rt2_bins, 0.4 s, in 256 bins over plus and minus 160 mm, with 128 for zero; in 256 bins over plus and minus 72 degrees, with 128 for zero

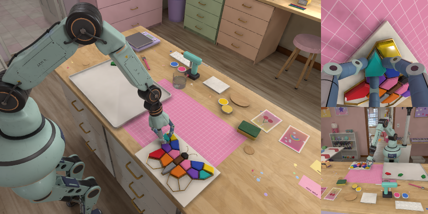R 417 -340 35, 10 -31 -95, 26 -91 32, 28, tips 0 -22 146, 19 11 146, -19 11 146. Base. Camera -36 -805 891, 47 52 -71, 76 -65 2

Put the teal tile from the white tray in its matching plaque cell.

0 128 128 135 128 128 128 178 128 115 129 140 136 130 116 136 130 128 128 128
